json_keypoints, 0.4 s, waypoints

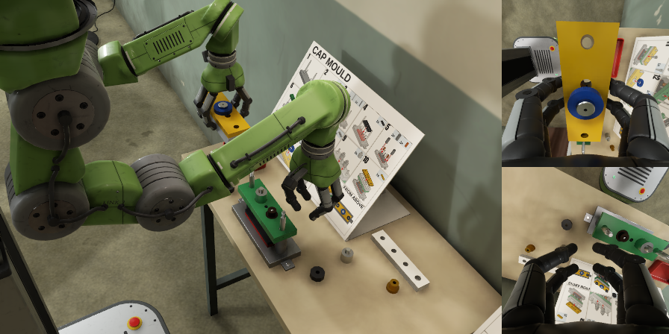R 490 -224 164, 2 0 -100, -37 93 -1, 21, tips 18 -19 146, 18 18 146, -18 19 145, -18 -19 145. L 455 95 182, 0 0 -100, 100 -3 -1, 49, tips 18 33 146, 18 -32 146, -18 -32 146, -18 33 146. Base. Camera 35 -767 920, 37 63 -68, 87 -48 2
{"right": {"points": [487.8, -223.4, 284.0, 497.5, -243.1, 164.2, 482.2, -204.8, 163.8], "thumb": [18.3, -18.8, 145.7], "index": [18.4, 18.4, 145.6], "middle": [-18.4, 19.2, 145.4], "ring": [-18.4, -19.5, 145.3]}, "left": {"points": [455.2, 94.6, 302.1, 489.1, 93.7, 181.9, 420.2, 96.0, 182.3], "thumb": [18.2, 32.7, 146.0], "index": [18.4, -32.2, 146.3], "middle": [-18.4, -32.2, 146.1], "ring": [-18.4, 32.8, 145.9]}, "base": [0.0, 0.0, 0.000]}

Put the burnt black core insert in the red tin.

{"right": {"points": [430.9, -163.5, 276.7, 439.4, -184.2, 156.6, 422.7, -142.1, 156.7], "thumb": [18.3, -20.5, 146.7], "index": [18.4, 20.8, 146.6], "middle": [-18.4, 20.6, 146.4], "ring": [-18.4, -20.8, 146.3]}, "left": {"points": [454.6, 94.7, 305.1, 481.4, 94.1, 185.1, 427.2, 95.9, 185.2], "thumb": [18.3, -2.7, 132.1], "index": [18.4, 15.7, 122.5], "middle": [-18.4, 15.7, 122.3], "ring": [-18.4, -15.6, 123.0]}}
